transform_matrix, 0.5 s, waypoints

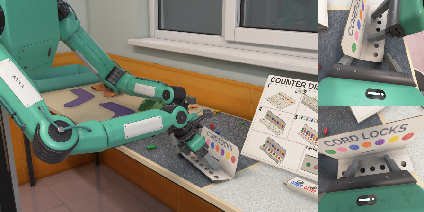R 696 12 21, 49 32 -81, 55 -84 0, 82. L 634 93 27, 37 -53 -76, -83 -56 -1, 94. Camera 766 -1111 552, -19 94 -29, 98 19 -2
right matrix: 0.679 0.547 0.490 0.696 0.445 -0.837 0.319 0.012 0.584 0.002 -0.811 0.021; gripper: 0.082
left matrix: 0.422 -0.828 0.368 0.634 -0.638 -0.560 -0.529 0.093 0.644 -0.012 -0.765 0.027; gripper: 0.094

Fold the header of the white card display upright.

right matrix: 0.693 0.541 0.477 0.696 0.445 -0.841 0.307 0.012 0.567 0.000 -0.824 0.014
left matrix: 0.422 -0.830 0.365 0.632 -0.638 -0.558 -0.531 0.091 0.644 -0.009 -0.765 0.017; gripper: 0.091
